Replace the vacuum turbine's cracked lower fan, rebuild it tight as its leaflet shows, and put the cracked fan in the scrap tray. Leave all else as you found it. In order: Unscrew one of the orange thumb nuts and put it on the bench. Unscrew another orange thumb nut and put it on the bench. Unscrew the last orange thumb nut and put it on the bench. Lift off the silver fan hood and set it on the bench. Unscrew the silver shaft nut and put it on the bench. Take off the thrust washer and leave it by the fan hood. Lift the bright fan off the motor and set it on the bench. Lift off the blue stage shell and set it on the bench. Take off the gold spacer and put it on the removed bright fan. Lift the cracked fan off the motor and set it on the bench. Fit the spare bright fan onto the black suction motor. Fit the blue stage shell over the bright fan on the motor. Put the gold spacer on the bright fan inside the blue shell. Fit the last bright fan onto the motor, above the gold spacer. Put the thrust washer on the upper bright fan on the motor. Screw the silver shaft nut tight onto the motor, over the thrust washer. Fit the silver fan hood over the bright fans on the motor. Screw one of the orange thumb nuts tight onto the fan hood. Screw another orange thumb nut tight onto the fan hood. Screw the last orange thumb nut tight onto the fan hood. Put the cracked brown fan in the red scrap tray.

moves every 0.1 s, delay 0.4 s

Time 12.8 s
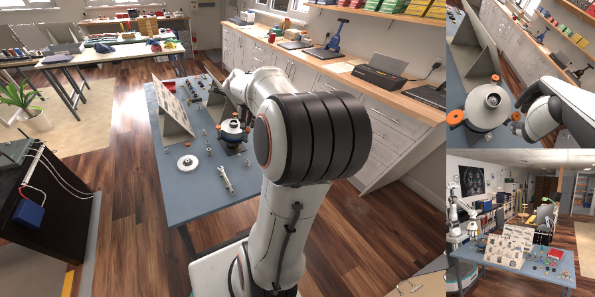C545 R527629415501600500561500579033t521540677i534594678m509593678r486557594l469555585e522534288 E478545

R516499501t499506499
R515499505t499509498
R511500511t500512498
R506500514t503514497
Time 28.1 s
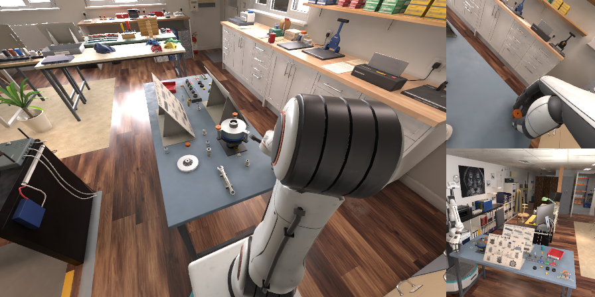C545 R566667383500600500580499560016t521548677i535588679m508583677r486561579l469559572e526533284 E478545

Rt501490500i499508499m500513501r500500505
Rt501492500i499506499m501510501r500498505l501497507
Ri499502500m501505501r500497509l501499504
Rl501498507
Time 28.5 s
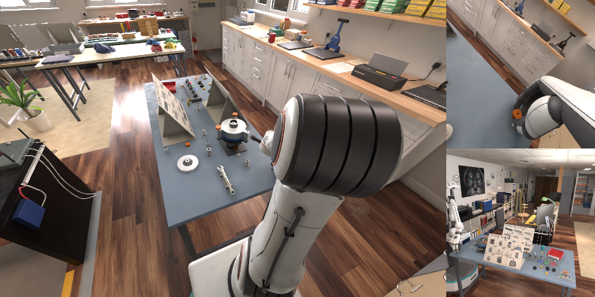C545 R566667383500600500580500561022t520545677i535591679m508586677r486561580l469559572e526533284 E478545

Ri500499500r500501505l501499506
Rr500500503
Rr500500503
Rr500499502l500500501
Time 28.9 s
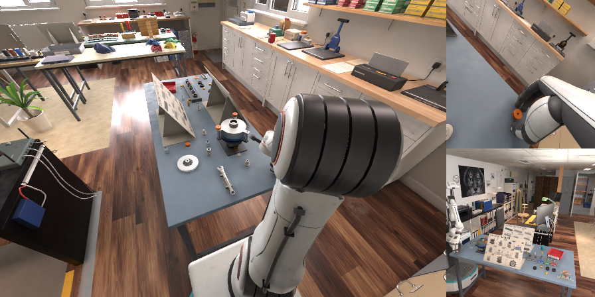C545 R566667383500600500580500561039t521537677i533597678m509596678r486558588l469557578e526533284 E478545

Rr500499502
hold
R500498499
R500490499
R499482500
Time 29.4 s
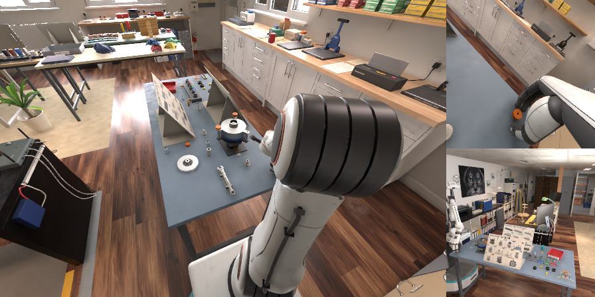C545 R566667383500600500580500561038t521536677i534596678m509596678r486557594l469556584e526533284 E478545

R494477503500498500500
R488476506499496500500
R480474510499494500500
R473472514500492500500
R467468517500490500500
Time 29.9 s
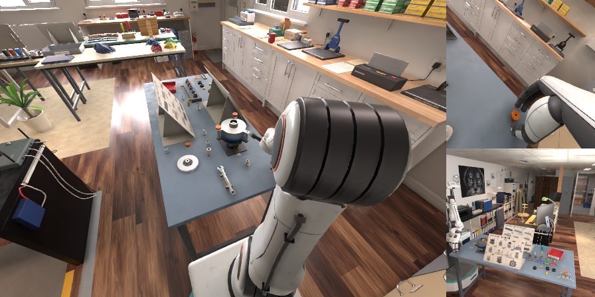C545 R565662383500600501579499561038t521536677i534596678m509596678r486557594l469556584e525533279 E478545

R463465519500489501500
R461464520499488501500
R462465519499488501500
R462465520500488501500
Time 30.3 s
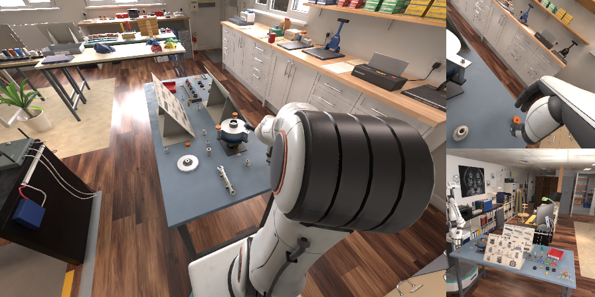C545 R556650388501600500573499569038t521536677i534596678m509596678r486557594l469556584e524532273 E478545

R461466520500488501500
R458473521500487501500
R456480523500486501500
R455487524500486501500
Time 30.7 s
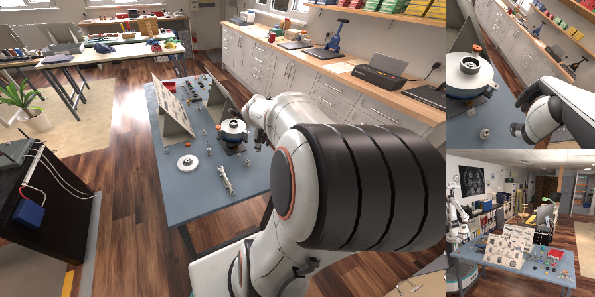C545 R539635396501600500560499580038t521536677i534596678m509596678r486557594l469556584e524532271 E478545

R453491525500486502500
R455494523500486502500
R457495522501487501500
R465499518501489501500
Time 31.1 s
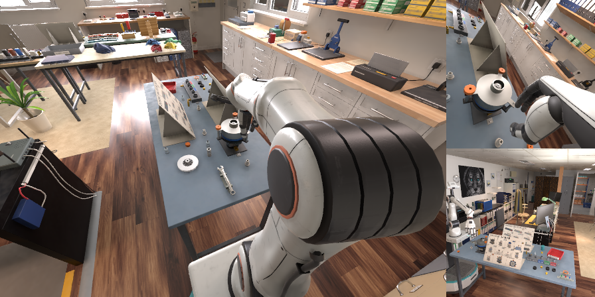C545 R521624406502600500543499590038t521536677i534596678m509596678r486557594l469556584e523533276 E478545

R473503514501491502500
R484506509501495502500
R492507504501498501500
R497505501
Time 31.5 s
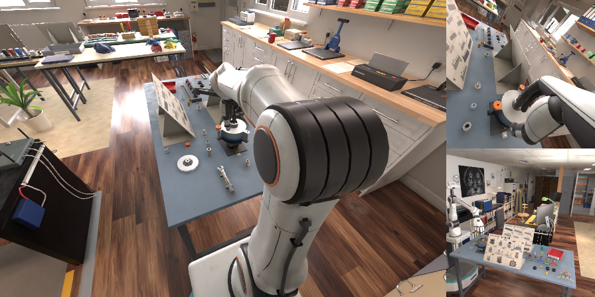C545 R501621415502600500524500597038t521536677i534596678m509596678r486557594l469556584e521534285 E478545

R500502500500499501500
hold
hold
R496502500
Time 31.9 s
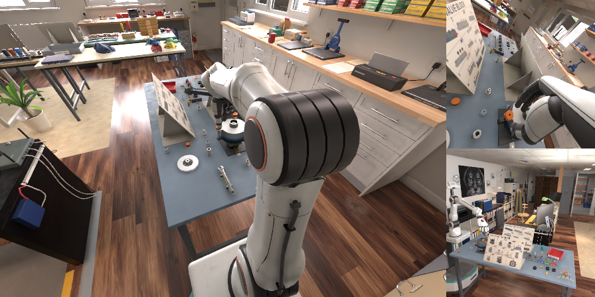C545 R495624419501600500517500599038t521536677i534596678m509596678r486557594l469556584e519534289 E478545

R492505502
R493508502
R496509500
R499511499
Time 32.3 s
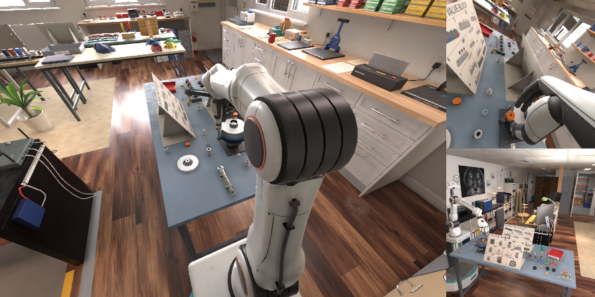C545 R495624419500600500517500599038t521536677i534596678m509596678r486557594l469556584e519534289 E478545

R500510500
R502506507
R504501513
R509499511
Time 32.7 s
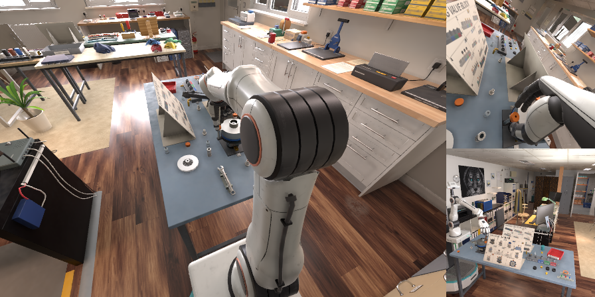C545 R492628420500600500516500599038t521536677i534596678m509596678r486557594l469556584e518535291 E478545

R512499506t500503499
R513499507t499507499
R510500511t499510498
R505500513t500512498
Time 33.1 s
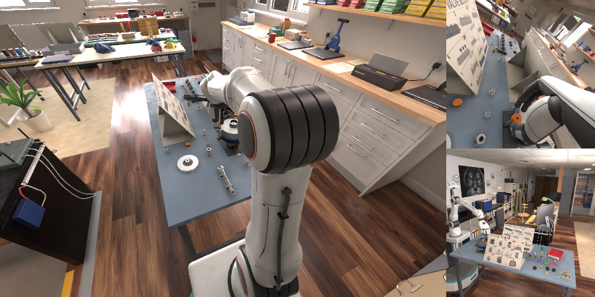C545 R493631423500600499517501599043t522532677i534596678m509596678r486557594l469556584e518536295 E478545

R498499514t502514498
R492499512t506513499
R487499509t509512499
R485499503501501500500t510506500
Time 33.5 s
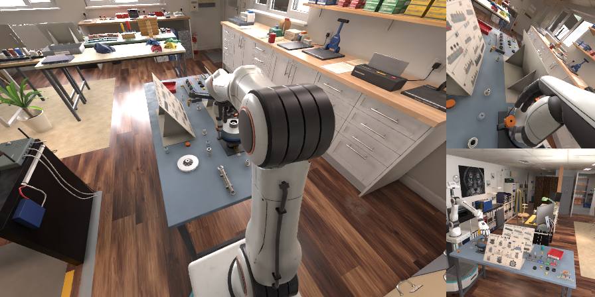C545 R497631427500600499516501599045t517529677i534596678m509596678r486557594l469556584e518537298 E478545

R484499497t511500500
R488499491t506496501
R492499488t502494501
R498499486t499493502
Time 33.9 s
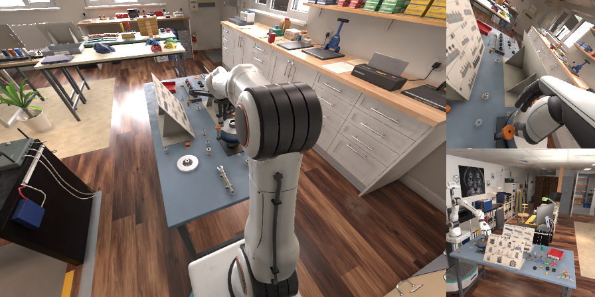C545 R494631431500600500516500599029t519546675i534596678m509596678r486557594l469556584e516538301 E478545

R503499486t497492502
R508499488t495492501
R512499491t492492501
R515499496t490493500
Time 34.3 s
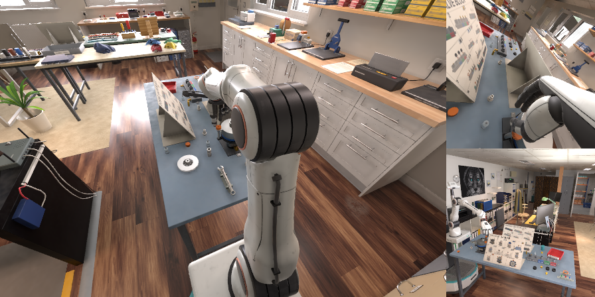C545 R489631428500600500517500599031t527544675i534596678m509596678r486557594l469556584e516537298 E478545

R517500501t489498500
R515500507t491502499
R511499511t494506499
R504499513t497508499
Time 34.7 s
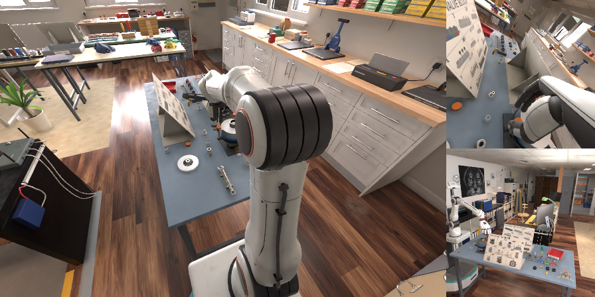C545 R492630424500600501517499599042t527533677i534596678m509596678r486557594l469556584e518536295 E478545

R499499514t501509499
R493498512t504510499
R489498508t507509499
R486499503t510506500
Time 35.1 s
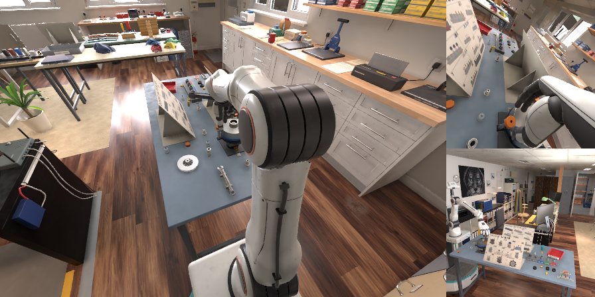C545 R497631427500600500517500599045t516530677i534596678m509596678r486557594l469556584e518537298 E478545

R484499498t512502501
R485499492t514496502
R490499487t509492502
R497500485t505489502
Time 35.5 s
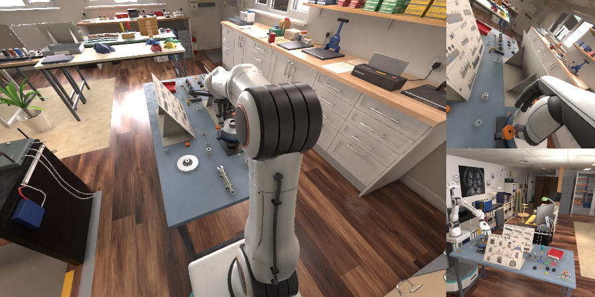C545 R494630431501600500516500599033t511541675i534596678m509596678r486557594l469556584e517538301 E478545

R502500485t500488502
R507500487t497490502
R511500490t494492501
R515499496t493494501
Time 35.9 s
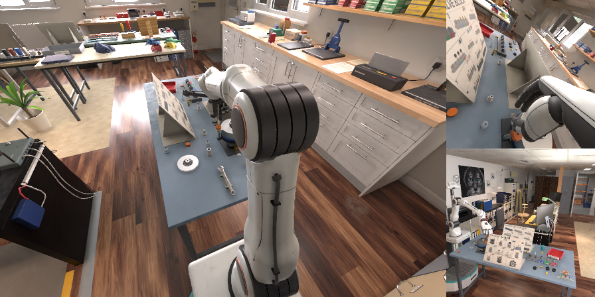C545 R489630428500600500517500599030t528545675i534596678m509596678r486557594l469556584e516537298 E478545

R516499501t493499500
R513498507t493502499
R510499511t494506499
R505499514t496509499
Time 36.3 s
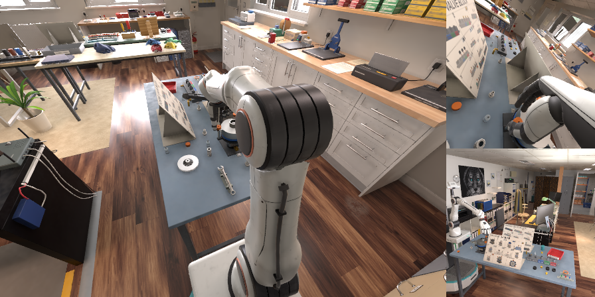C545 R492630424500600500517499599043t527532677i534596678m509596678r486557594l469556584e518536295 E478545

R499499514t500511499
R493498512t503512498
R488498509t507512498
R485498504t511511499
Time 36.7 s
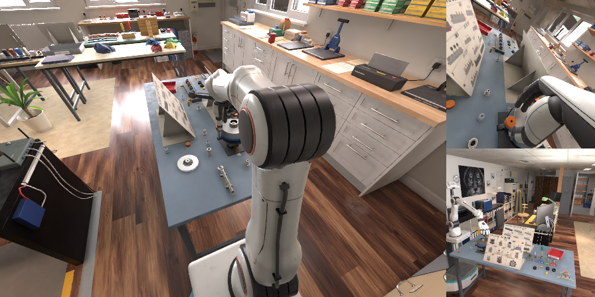C545 R497631427500600500517500599047t518527677i534596678m509596678r486557594l469556584e518536298 E478545

R483498499t513505500
R485498492t514498502
R490500487t509493502
R496500485t505490503
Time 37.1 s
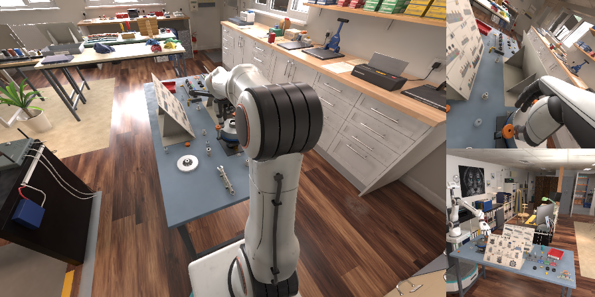C545 R494630431501600500516500599034t511541674i534596678m509596678r486557594l469556584e517538301 E478545

R502500485t500488503
R508499488t497491502
R510499490t494492501
R507499489t492495500
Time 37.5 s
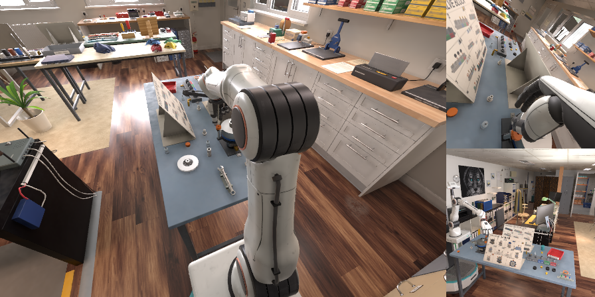C545 R489630428500600500517500599029t528546675i534596678m509596678r486557594l469556584e516537298 E478545

R503499486t491498500
R500498490t495501500
Rt499503500
Rt501503499
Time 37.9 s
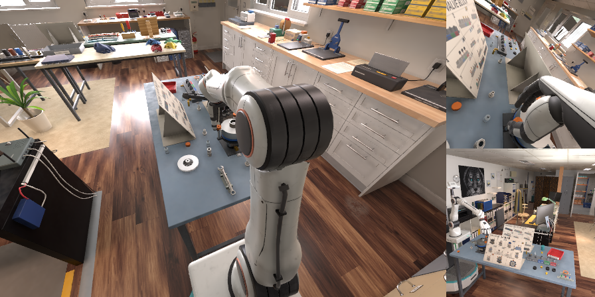C545 R492630423500600500517499599041t527534677i534596678m509596678r486557594l469556584e518535294 E478545

hold
R500499499500502500500t500504500i500498500m500498500
R500500499500514500500t500506499i500497499m500498499r500500499
R501500500500527500500t500501500i500498500m500498500r499500500
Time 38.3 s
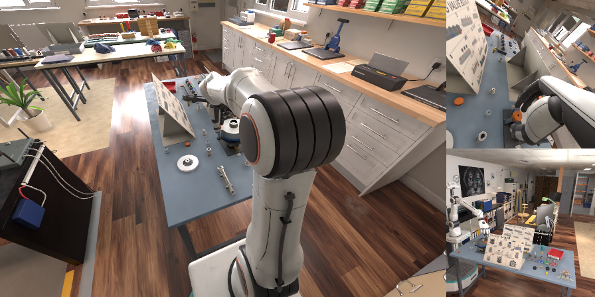C545 R492630420500600500517500599040t521535677i534596678m509596678r486557594l469556584e518535292 E478545

R500500500500534500500t501504499i500497499m500497499r500500499
R500500500500539500500t500499500i500500501m500499500r500501500
R500500500500544499500r500501500
R500501500499545499500
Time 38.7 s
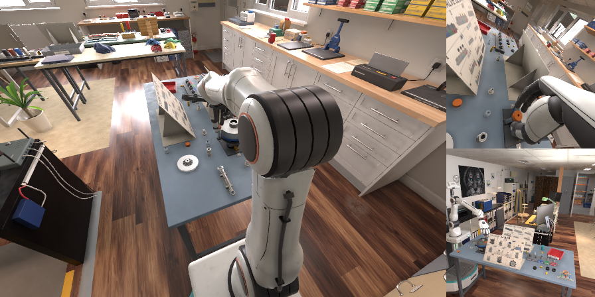C545 R492630420500600500531500595032t521540676i534594678m509594678r486557594l469556584e516536294 E478545

R500501499499545499500
R500501499499544499500
R500502499498543499500i500500499
R501502500498540500500
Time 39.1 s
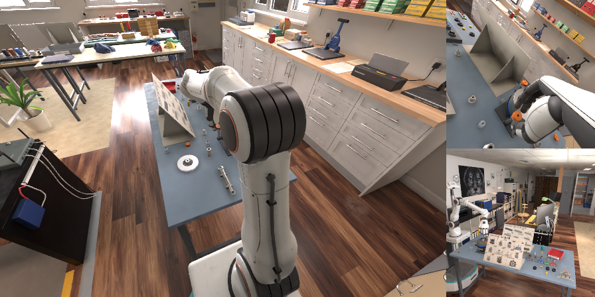C545 R492630420499600501581500559032t521540676i534594679m509593677r486558594l469556584e508541307 E478545

R501502500499536500500
R501502499499534500500
R500502499499523501500
hold
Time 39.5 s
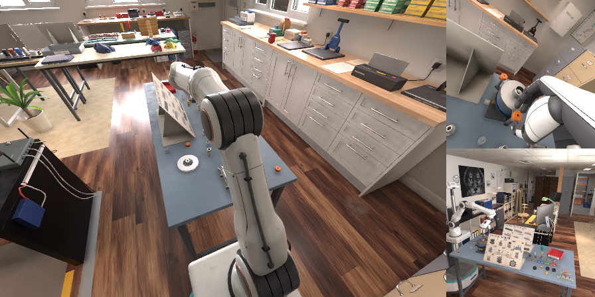C545 R492630420500600501600500497032t521540676i534593678m509593677r486558594l469556584e501554324 E478545

R501500498499501500500
hold
hold
Rt500503500i500496500m500496500
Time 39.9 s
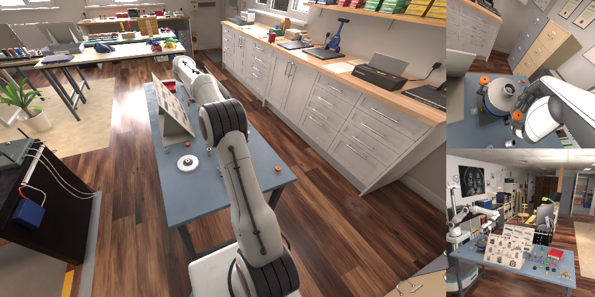C545 R492631420500600501590500457032t521540676i534594678m509593677r486558594l469556584e499563334 E478545

hold
Rt500503500m500496500
Rt500503500i500496500m500496500
Rm500496500
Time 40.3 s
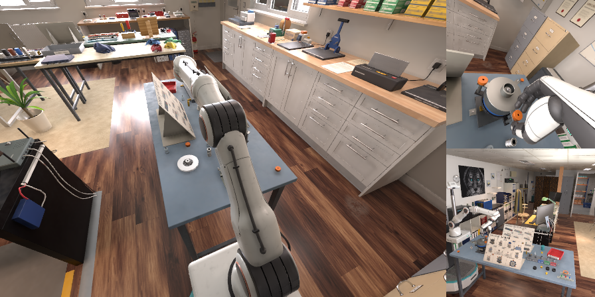C545 R492631420500600500590500457031t521540676i534593678m509592677r486558594l469556584e499563334 E478545

Rt500503500i500496500m500496500
Rt500498500i500496500m500496500
Ri500496500m500501500
Rt500505499i500499499m500499499r500500499
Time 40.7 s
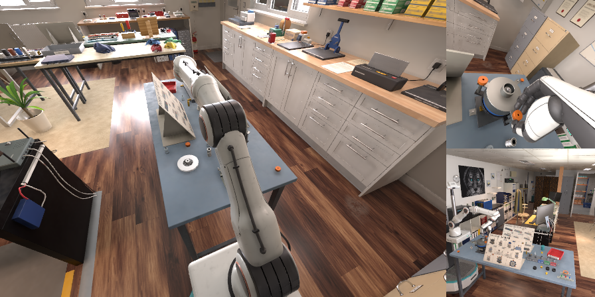C545 R492631420500600500590500457022t522544676i534588678m509587678r486558594l469556584e499563334 E478545

Rt501513497i499496498m500495498r500500496l501501497
Rt501518495i498494497m499492497l501501496
Rt501511497i499495498m500495498r500500496
R502499499500490500500i499494499m500495498r500500496l501501497
R501499500500475500500t501511498r500500496l501501497
R501498500500467500500t501512497r500501496l501501497
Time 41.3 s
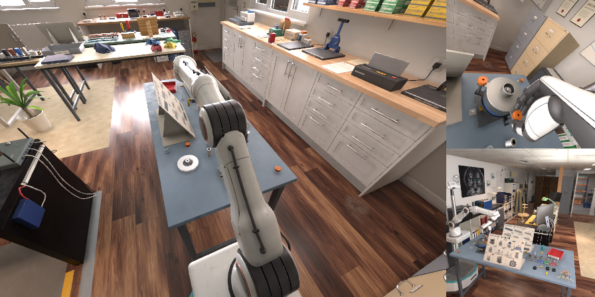C545 R492631420500600500590500457018t522546676i534586677m509585677r486558591l470556583e499563334 E478545

R501498500501463500500t501514497i499493498m499494498r500501496l500501497
R500499500501459500500t501516495i499492497m499493497r500501496l500501497
R500498500501457500500r500501496l500501497
R501498500501456500500t502516495m500492497r499501496l500501497
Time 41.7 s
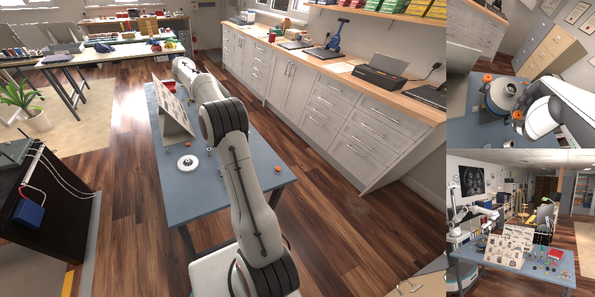C545 R492631420500600499598499481018t522546676i533585678m509584677r486558587l470557578e500555326 E478545

R501498500501455500500r499501497l500501497
R501498500501454501500r499502498
R500498500501454501500
R500498500502461501500
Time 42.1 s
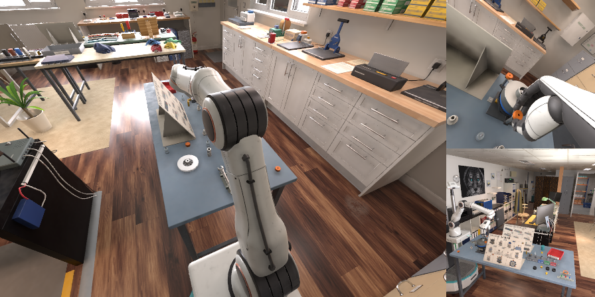C545 R492631420501600498591500542017t521546676i534585677m508584677r486559582l470559574e507542309 E478545

R500498499502469501500
R501498499501474501500
R501499500501476502500
R501499500501477502500
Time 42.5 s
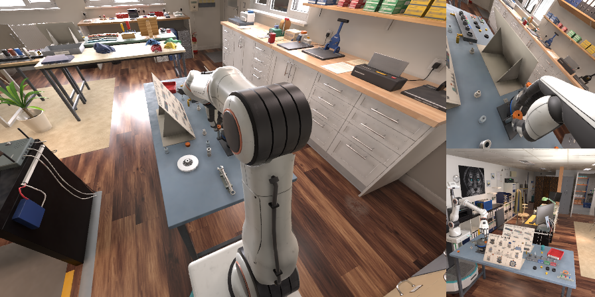C545 R492631420502600498543501591017t521546676i534584677m509584677r485560580l469560572e516536295 E478545

R501498500501479501500
R500499500500480501500
R501499500500480501500
R501499500500480501500
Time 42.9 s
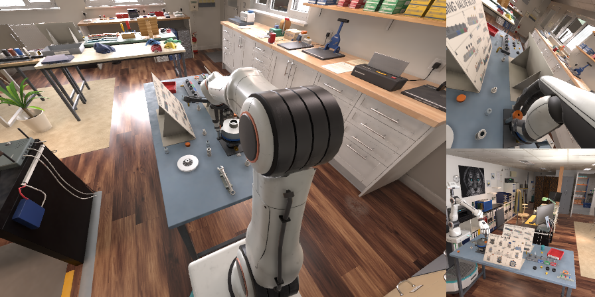C545 R492631420501600499503501600017t521546676i534585677m509584677r485560580l469560572e519535292 E478545

R500499499500479501500
R501500499500478501500
R501500499500478501500
R500500500499477501500
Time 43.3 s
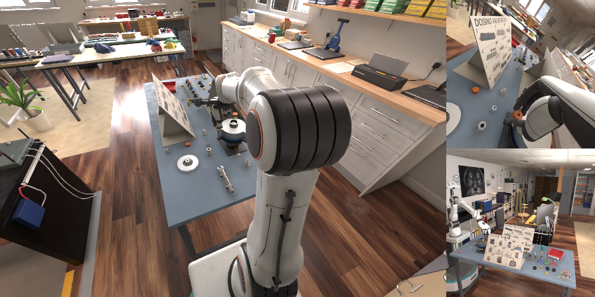C545 R492631420501600500472500596017t521546676i534585677m509584677r485560580l469560572e521535293 E478545

R500500499499476501500
R501500499499471501500
R501500499499466501500
R500501499498463501500
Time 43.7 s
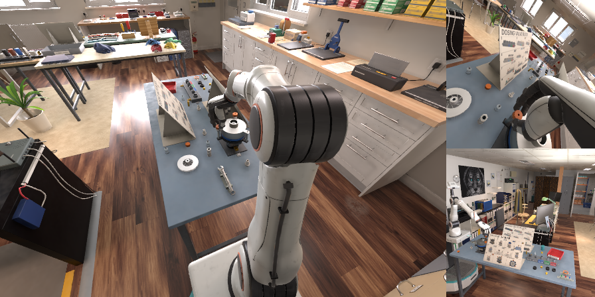C545 R492631420501600501441500581017t522546676i534585677m509584677r485560580l469560572e522537299 E478545

R500501499498459500500
R501500499498459500500
R501499499497473500500
R501497499497490500500
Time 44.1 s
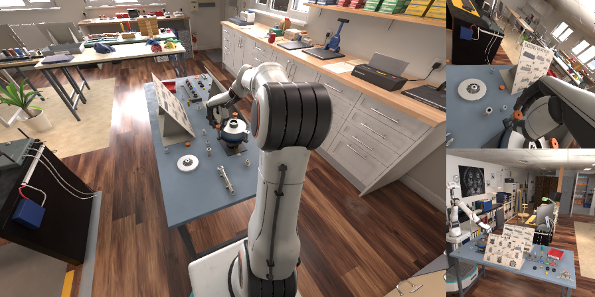C545 R492630420500600502411500545017t522546676i534585677m509584677r485560580l469560572e524542311 E478545

hold
R501498498
R500500498499500500500
hold
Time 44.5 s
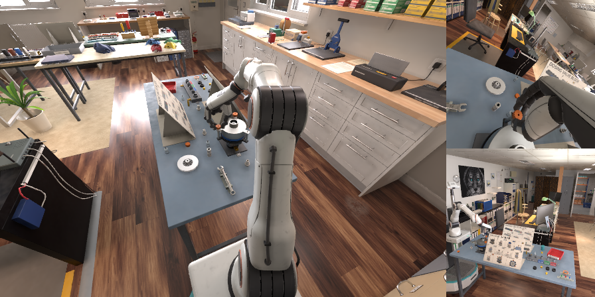C545 R492630420500600502400500499017t522546676i534585677m509584677r485560580l469560572e525549323 E478545

R500498499
R501491498500501500500
R501484497500502500500
R504484492500505500500
